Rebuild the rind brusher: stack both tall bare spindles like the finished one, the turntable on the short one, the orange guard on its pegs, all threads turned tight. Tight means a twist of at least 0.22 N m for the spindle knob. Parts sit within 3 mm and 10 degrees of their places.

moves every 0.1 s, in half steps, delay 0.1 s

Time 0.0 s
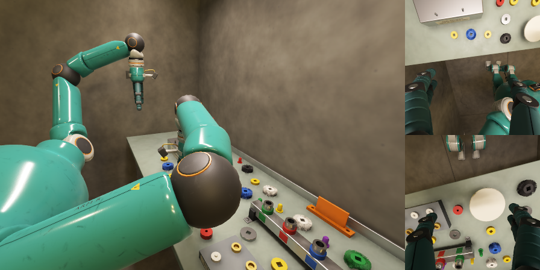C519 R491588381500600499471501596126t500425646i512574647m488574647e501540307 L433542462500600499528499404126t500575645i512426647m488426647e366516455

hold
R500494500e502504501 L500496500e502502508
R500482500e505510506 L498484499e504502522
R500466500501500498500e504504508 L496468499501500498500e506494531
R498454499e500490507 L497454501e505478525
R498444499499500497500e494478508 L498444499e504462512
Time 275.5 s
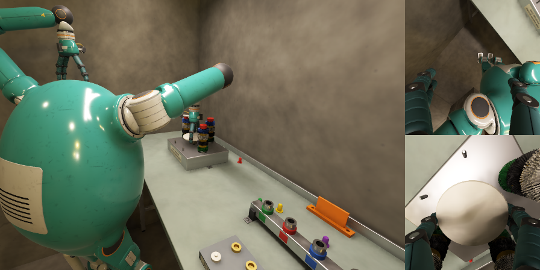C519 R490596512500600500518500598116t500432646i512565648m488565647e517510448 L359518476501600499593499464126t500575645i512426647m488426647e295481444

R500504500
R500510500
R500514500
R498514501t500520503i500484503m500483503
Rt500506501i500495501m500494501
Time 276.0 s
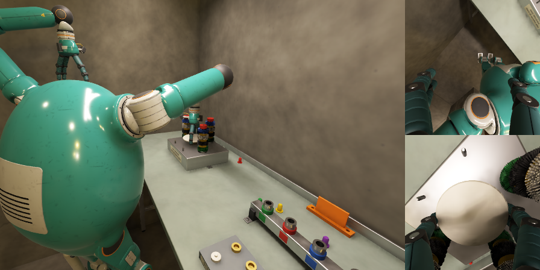C519 R490598512500600500518500598116t500432646i512565647m488565647e518511448 L359518476501600499593499464126t500575645i512426647m488426647e295481444

Rt500499500i500501500m500501500
R500498500t500498500i500502500m500502500
Rt500498500i500504500m500504500
Rt500497501i500504501m500504501
Rt500496500i500505500m500505500
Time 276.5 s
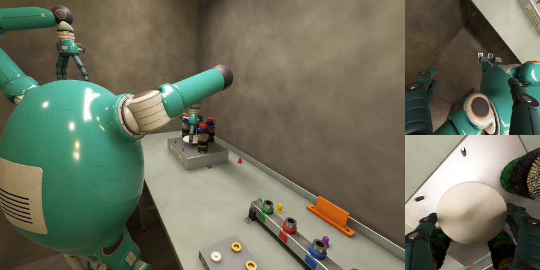C519 R490599513500600500518500598123t500429645i512568647m488569647e518512449 L359518476501600499593499464126t500575645i512426647m488426647e295481444

Ri500504500m500504500
R500498500i500503499
R500482500
R500460500t500505500i500497499m500496499
R501430497t500513500i500488499m500488499e497462488
R502406496i500489500e495452482
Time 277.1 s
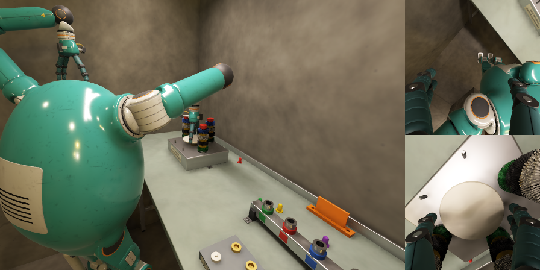C519 R490594513500600500518500598126t500426645i512573647m488573647e518510448 L359518476501600499593499464126t500575645i512426647m488426647e295481444

R508396490t500510500i500489500m500489500e500454474
R517396482500504500500t500507500i500488500m500488500e506456465
R533412466498508501500t500506500i500489500m500488500e515464454
R549426451498510501500t500505500i500489500m500488500
R562448438500512500500t500506500i500489500m500488500
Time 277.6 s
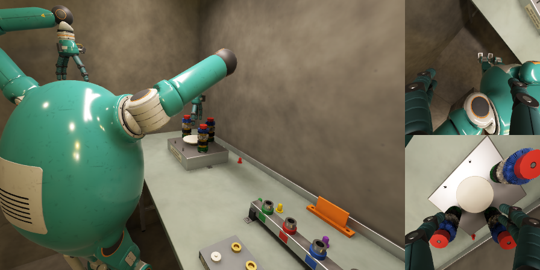C519 R494569508500600500521500598095t500442646i512554647m488554647e519498438 L359518476501600499593499465126t500575645i512426647m488426647e295481444

R570478428499514498500t500507500i500488500m500488500
R575500425497516499500t500508500i500488500m500488500
R575514425500516500500t500509500i500488500m500488500e537510418
R575524425500516500500t500509500i500488500m500488500e533514416
R573524426500516500500t500509500i500488500m500488500e527516418
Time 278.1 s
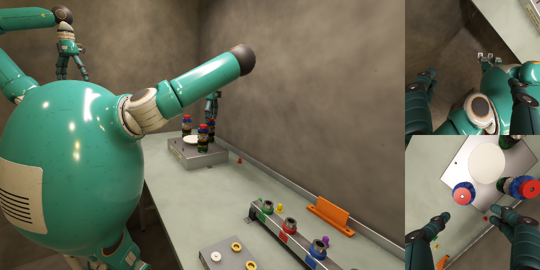C519 R513563489500600500534500594069t500451646i512538647m488537647e530497416 L359518476501600499593499464126t500575645i512426647m488426647e295481444

R573524426498514501500t500509500i500488500m500488500
R573524426497514499500t500511500i500489500m500493500
R573528426499516498500t500512500i500494500m500495500
R575526425499516498500t500512500i500495500m500496500
R574526423500516500500t500513500
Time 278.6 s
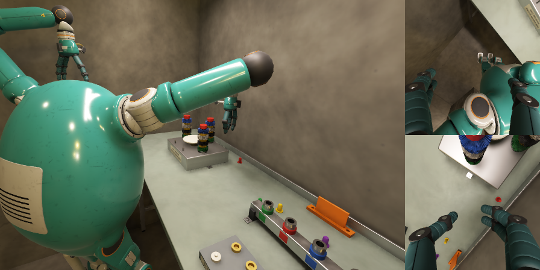C519 R534570469500600500547500588039t500466646i512522647m488523647e537504394 L359518476501600499593499464126t500575645i512426647m488426647e295481444

R573526426500516500500t500506498i500494498m500494498
R573524426499514498500t500503500i500499500m500499500
R573524426499514498500t500503500
R573526426500516500500
R573526426500516500500t500502500
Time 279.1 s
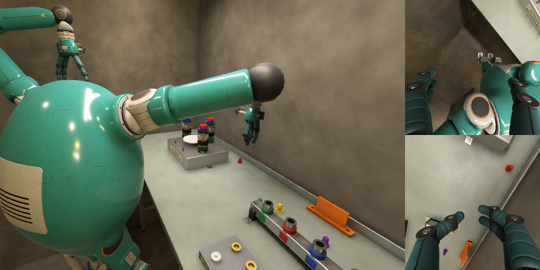C519 R554577448500600500560500580025t500477646i512519646m488519646e537511376 L359518476501600499593499464126t500575645i512426647m488426647e295481444

R573524426499516498500i500501500
R573524426499516498500
R573526426500514500500e494516473
R573526426500514500500
R573524426500516500500
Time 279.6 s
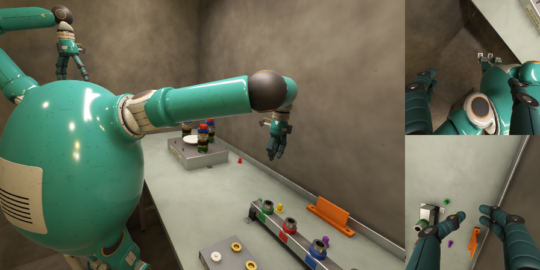C519 R575584428500600500571500570024t500479646i512520647m488520647e535515365 L359518476501600499593499464126t500575645i512426647m488426647e295481444

R572524424499516498500
R573526426499514498500
R573526426499514498500
R573526426499516498500
R571526427500516500500
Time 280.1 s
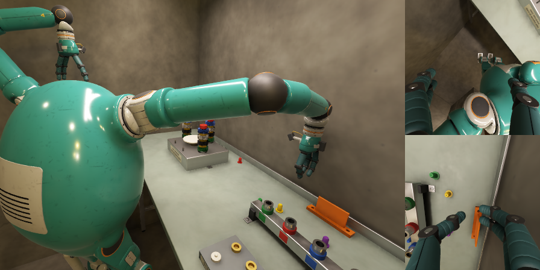C519 R595591408499600500580500560024t500479646i512520647m488520647e535516366 L359518476501600499593499464126t500575645i512426647m488426647e295481444

R571526429500516500500e526514557
R565526436499514498500
R553530446499512498500
R538524470499508496500
R523514492m500506501
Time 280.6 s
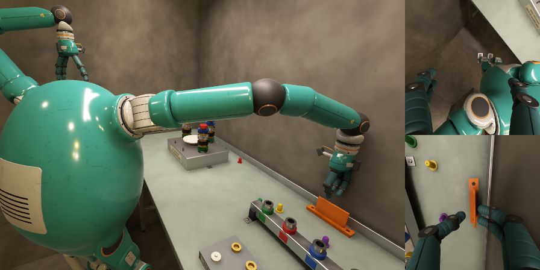C519 R611598390499600500587501549020t500479646i512516646m488515646e540521379 L358518476501600499593499464126t500575645i512426647m488426647e295481444

Ri500507501m500509501
Ri500509501m500511501
Ri500510501m500513501
Ri500511501m500514502
Ri500512501m500516502
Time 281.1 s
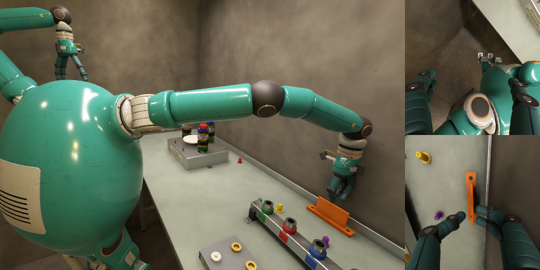C519 R612599388503600500587497549017t500479646i512514646m488512645e540521378 L358518476501600499593499464126t500575645i512426647m488426647e295481444

Ri500513501m500517502
Ri500513501m500517501
Ri500513501m500518501
R514502507i500513501m500518501
Ri500513501m500518501
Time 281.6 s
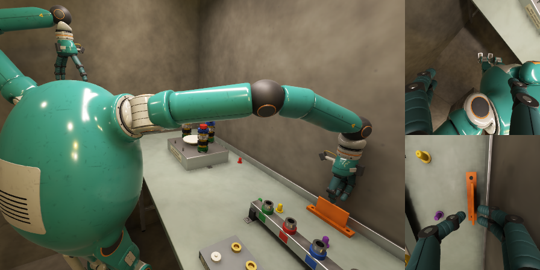C519 R612599388504600501587497549021t500479646i512518646m488516646e540521377 L358518476501600499593499464126t500575645i512426647m488426647e295481444

Ri500513501m500518501
R515502509m500519501
R516510513498508511500i500513501
R515522516497510514500i500513500m500519500
R515540516m500519500
R514512503499500503500t500501500i500513500
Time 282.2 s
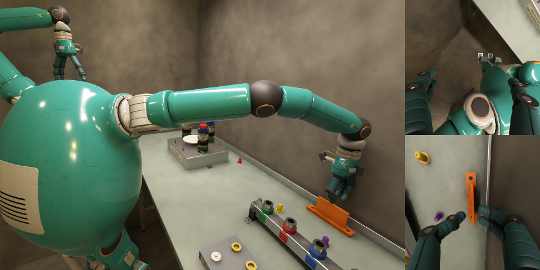C519 R612600388505600501588495547021t500479646i512518646m488517646e541522378 L357519476501600499593498464126t500575645i512426647m488426647e295481444

Ri500515501m500521501
R503506515i500515501m500521501
Ri500510501
Ri500509501
R511504517497502509500i500506500m500509500
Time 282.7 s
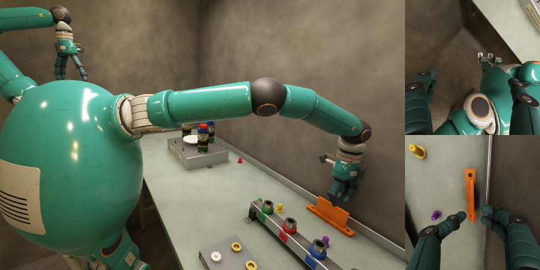C519 R612601386507600502587492548027t500480645i512524647m488523647e539519374 L358518476501600500593499464126t500575645i512426647m488426647e295481444

R510504515499502506500t500504499i500498499m500499499
R504504517503504501500t500505498i500495498m500496498
R500504522504504499500t500499500i500497500m500498500
R493502526504504499500i500499501
R492500524t500496501
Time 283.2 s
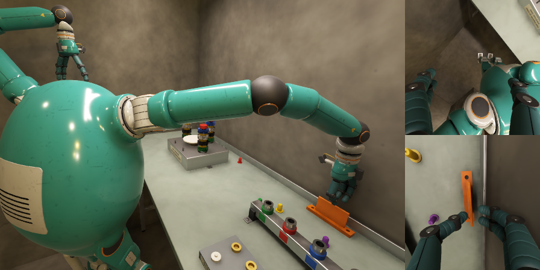C519 R613601388511599506588487545019t500482645i512518646m488518646e538518370 L359518476501600499593499465126t500575645i512426647m488426647e295481444

R497500514499500503500i500502501m500503502
Rm500503501
Ri500502500
hold
R496502501500498500500i500502500
R493502497501498497500
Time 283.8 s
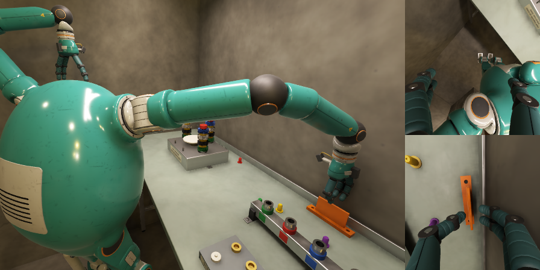C519 R612601390512599507588486545023t500479645i512519647m488520647e537517369 L359518476501600499593499464126t500575645i512426647m488426647e295481444

R492504496499498496500i500501500
R494504494i500500499m500499499
hold
Ri500499500
hold
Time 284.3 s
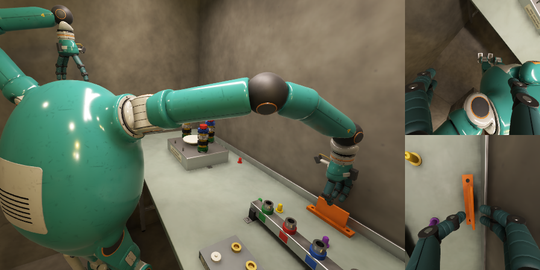C519 R611602389514599507587484546024t500479645i512520646m488520646e536516366 L359518476501600499593499464126t500575645i512426647m488426647e295481444

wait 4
R499502498
hold
hold
hold
R500514500502500499500
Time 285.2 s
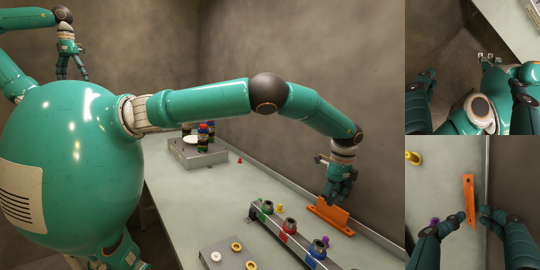C519 R611602389514599507587484546023t500479645i512520647m488520646e536516366 L359518476501600499593499464126t500575645i512426647m488426647e295481444

R500530500501500497500
R500536500
R500532500t500504500i500496500m500497500
R500520500i500495500m500496500
R497508499t500504500i500495500
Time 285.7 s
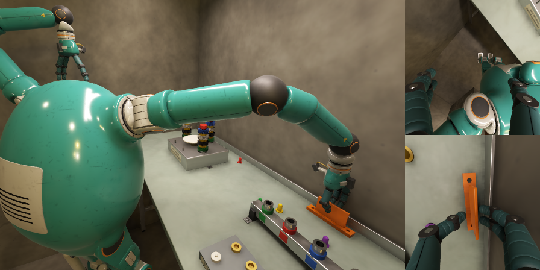C519 R610610389515599507587483546021t500481645i512518647m488519646e537517368 L359518476501600499593499464126t500575645i512426647m488426647e295481444

R497500499t500504500i500495500m500496500
R496498498t500504500i500495500m500496500
Rt500504500i500494499m500496500
Rt500504500i500494499m500496500
Rt500504500i500495500m500496500
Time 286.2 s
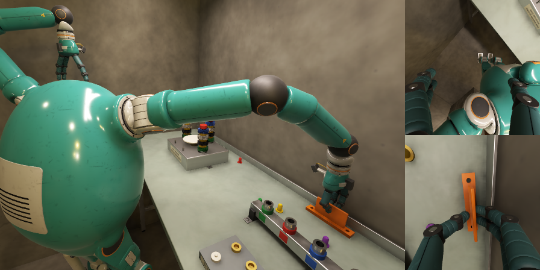C519 R610610388515599508587483546008t500487645i512511647m488513646e537517368 L359518476501600499593499464126t500575645i512426647m488426647e295481444

Rt500504500i500495500m500496500
Rt500499500i500501500m500496500
Rt500499500m500495500
Rt500509496i500493497m500494498
Rt500519491i500485494m500489494
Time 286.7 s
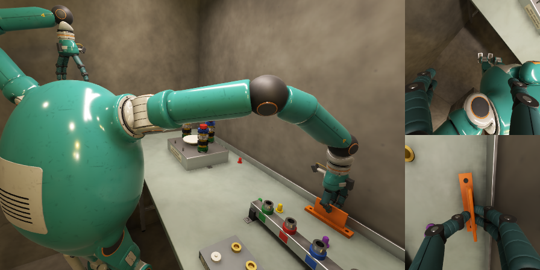C519 R610610388515599508587483546005t500488646i512510647m488509647e537517368 L359518476501600499593499464126t500575645i512426647m488426647e295481444

Rt500525486i500480491m500484491
Rt500523487
hold
R500496500
R497486499t500522488
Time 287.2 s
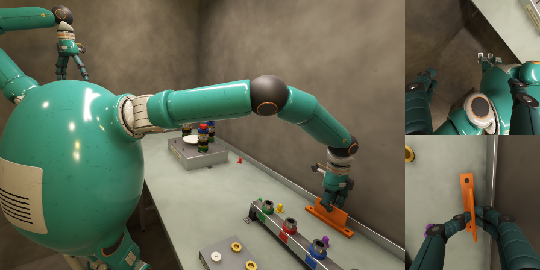C519 R610610388515599508587483546000t500491645i512508646m488508646e537517368 L359518476501600499593499464126t500575645i512426647m488426647e295481444

R492474498
R479460502
R468452502
R472456501
R479470502
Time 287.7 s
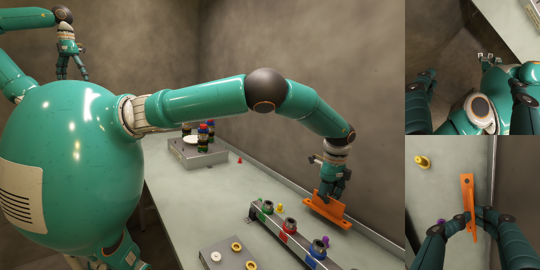C519 R605600388516598508587483546000t500491645i512508646m488508646e532514360 L359518476501600499593499464126t500575645i512426647m488426647e295481444

R489486502
hold
hold
hold
R489486509
R475468521
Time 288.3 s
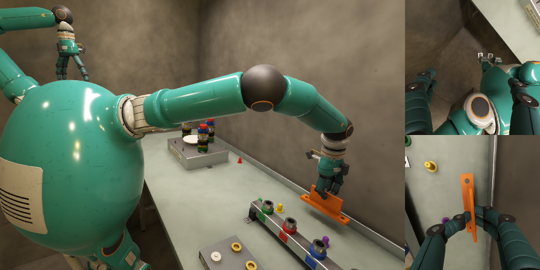C519 R603598389515599508587483546000t500491645i512508646m488508646e530512357 L359518476501600499593499464126t500575645i512426647m488426647e295481444

R460448534
R446432545501500502500
R438428555
R435432557
R431438559
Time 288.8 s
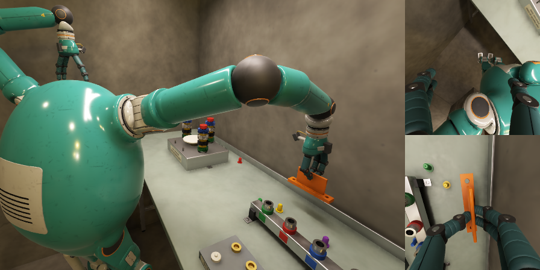C519 R591583399515599508587483546000t500491645i512508646m488508646e524508350 L359518476500600499593499464126t500575645i512426647m488426647e295481444

R429444563501502502500
R427450567
R424456569
R422462570
R422468570
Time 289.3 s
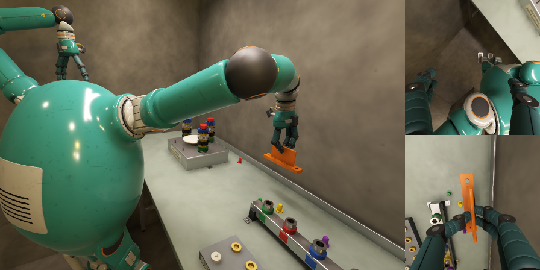C519 R571568416515598508588483545000t500491645i512508646m488508646e522505349 L359518476500600499593499464126t500575645i512426647m488426647e295481444

R419472570e524510525
R417474571501500504500
R419476573t500521488i500481490
R419478573
R417476574
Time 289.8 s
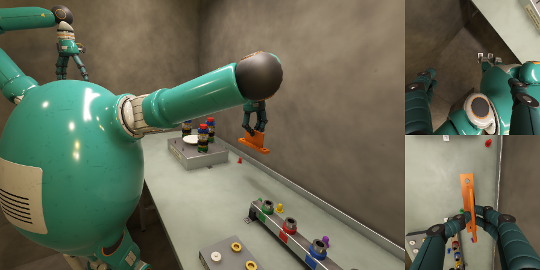C519 R549560435514599508588484545000t500491645i512508646m488508646e528507357 L359518476501600499593499464126t500575645i512426647m488426647e295481444

R419478573
R419478573501502502500
R419476573
R419476573
R419478573e515508614
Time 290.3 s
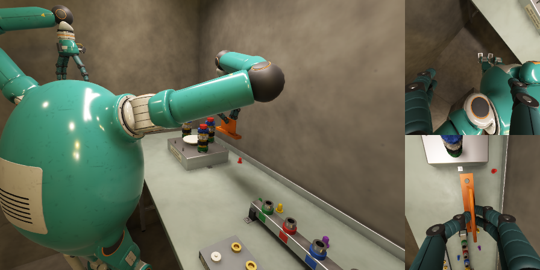C519 R526554455514599508588484545000t500491645i512507646m488508646e538511379 L359518476500600499593499464126t500575645i512426647m488426647e295481444

R417478571e502498616
R417476571499500503500
R417478571
R419478573e469478606
R419480573e456460593
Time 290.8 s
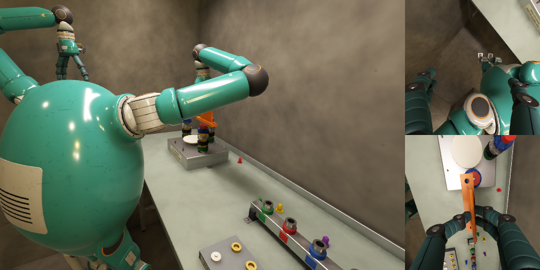C519 R503547474513599508588485544000t500491645i512507646m488508646e538511412 L359518476500600499593499464126t500575645i512426647m488426647e295481444

R417484571e450460588
R417498571501502502500e447478587
R422522570e450500588
R431544562
R444576549
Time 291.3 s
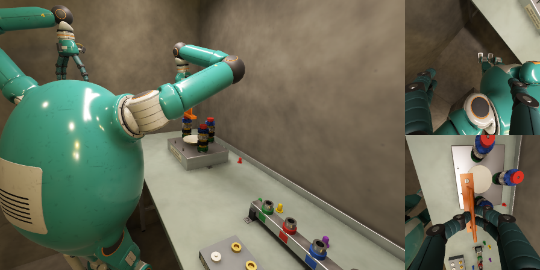C519 R481546494513599507589485544000t500491645i512507646m488508646e524504437 L359518476501600500593499464126t500575645i512426647m488426647e295481443

R463590534
R477602520
R491608508
R498604501
R500582500e507536503
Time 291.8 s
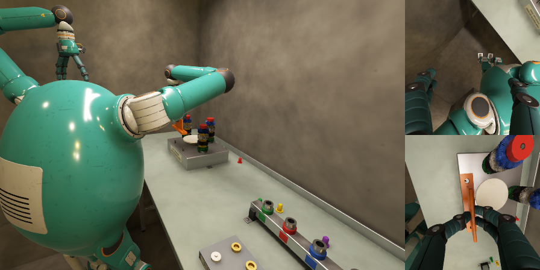C519 R471571502513599507589485544000t500491645i512507646m488508646e520516448 L359518476501600499593499464126t500575645i512426647m488426647e295481444

R500554500501502502500
R500526500
R499508498500500500500
R500498500
hold
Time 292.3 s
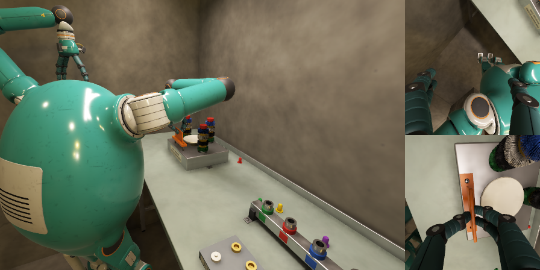C519 R471585502512599507589486543000t500491645i512507646m488508646e520522449 L359518476501600499593499464126t500575645i512426647m488426647e295481444

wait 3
R503498501
hold
hold
Rt500521489i500480489
hold
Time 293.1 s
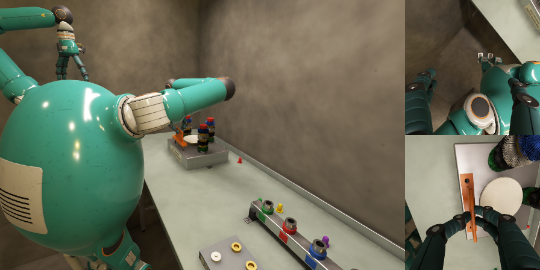C519 R471584502512599508589486543000t500491645i512507646m488508646e521522449 L359518476501600499593499464126t500575645i512426647m488426647e295481444

R497506499
R497514499
R497522499
R499522498
R499518498
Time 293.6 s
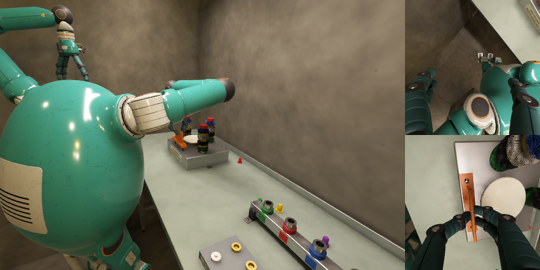C519 R471587502512599508589485543000t500491645i512507646m488508646e521524449 L359518476501600499593499464126t500575645i512426647m488426647e295481444

hold
hold
hold
R500506500
R500512500
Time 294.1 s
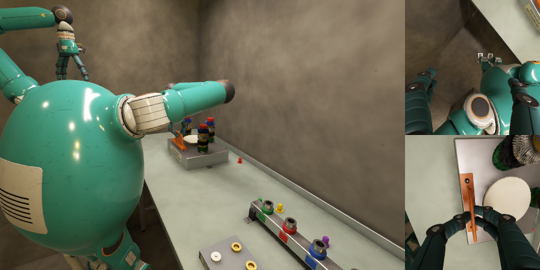C519 R471589502512599508589486543000t500491645i512507646m488508646e521525449 L359518476501600499593499464126t500575645i512426647m488426647e295481444

R500516500
R500514500t500516492i500485493m500488495
R500508500t500506498i500495498m500496499
Rt500499500i500501500m500501500
Rt500498500i500502500m500502500
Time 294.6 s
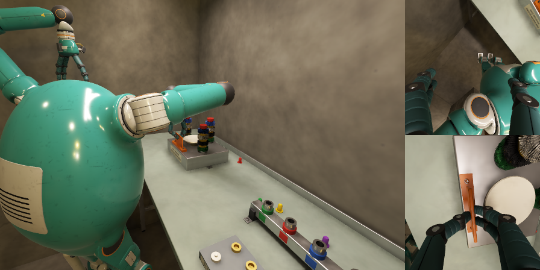C519 R471592502512599508589485543001t500490645i512508646m488509646e521527450 L359518476501600499593499464126t500575645i512426647m488426647e295481444

Rt500497500i500503500m500503500
R500502500t500496500i500504500m500504500
Rt500491500i500509500m500508500
Rt500493500
hold
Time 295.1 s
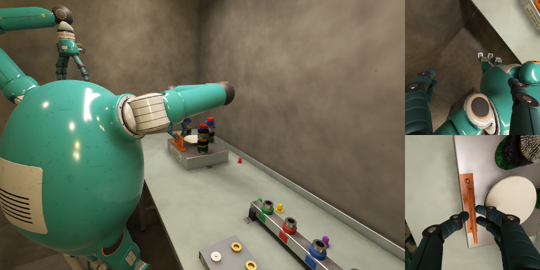C519 R471593502512599507589486543014t500483645i512515646m488515646e521527450 L359518476501600499593499464126t500575645i512426647m488426647e295481444

R500496500t500497500i500504500m500504500
R502480499t500489500i500511500m500511500
R501458494t500481500i500519500m500519500
R502430482t500475500i500525500m500525500
R504408466t500474500i500527500m500527500e511446473
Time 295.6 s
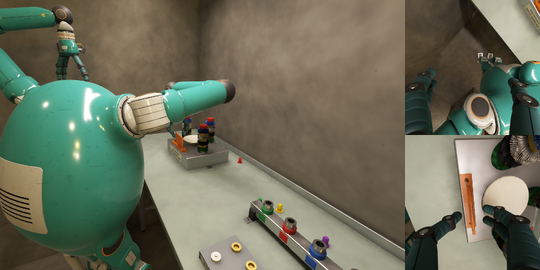C519 R471586501512599508589486543045t500468645i512530647m488530647e521525449 L359518476501600499593499464126t500575645i512426647m488426647e295481444

R506400455m500519500e515440464
R509406451e514448462
R508428461
R504452473
R501476487
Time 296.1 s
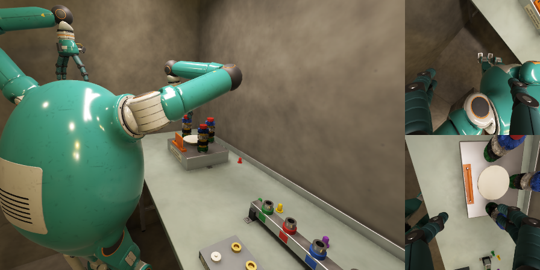C519 R473563490512599508589485543089t500446645i512553647m488552647e525511440 L359518476501600499593499464126t500575645i512426647m488426647e295481444

R501492497
hold
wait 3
R500502500
hold
hold
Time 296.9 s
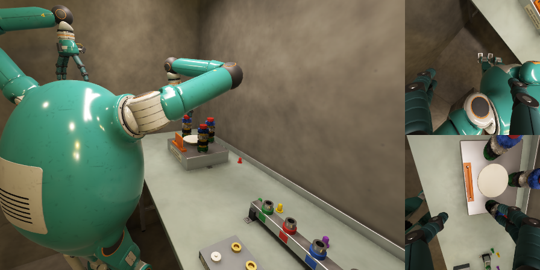C519 R473561489513599508589485543089t500446645i512553647m488553647e525510439 L359518476501600499593499464126t500575645i512426647m488426647e295481444

hold
hold
hold
hold
hold
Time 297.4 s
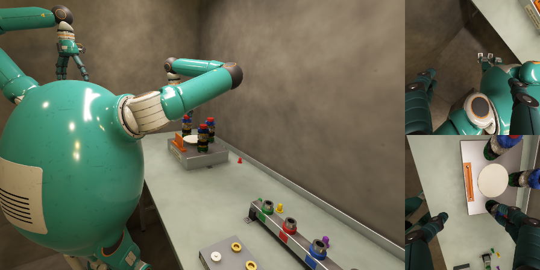C519 R473561489513599508589485543089t500446645i512553647m488553647e525510439 L359518476501600499593499464126t500575645i512426647m488426647e295481444

hold
hold
hold
hold
hold
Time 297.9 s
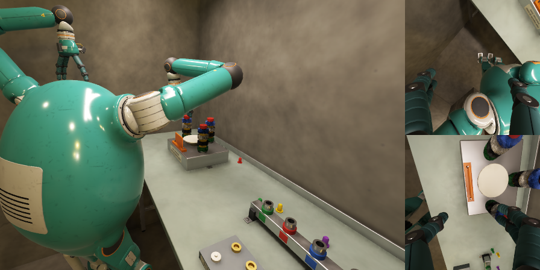C519 R473561489513599508589485543089t500446645i512553647m488553647e525510439 L359518476501600499593499464126t500575645i512426647m488426647e295481444

done
